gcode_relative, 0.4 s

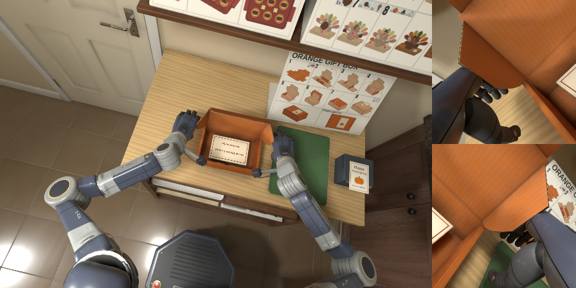R 597 -158 996, 36 -2 -93, 91 22 34, 53, tips 15 13 124, 21 81 126, 4 81 126, -12 82 122, -27 83 109. L 588 163 996, 35 3 -93, -92 17 -34, 53, tips 15 -13 125, 21 -81 125, 4 -81 125, -13 -81 122, -28 -84 109. Base. Camera 207 63 1876, 36 -1 -93, 23 -97 9

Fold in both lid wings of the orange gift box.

T1 G91 G1 X-5.5 Y30.6 Z0.5 A0.0 B0.0 C0.0 S52.7
T2 G91 G1 X-3.4 Y-31.4 Z0.0 A0.0 B0.0 C0.0 S53.1
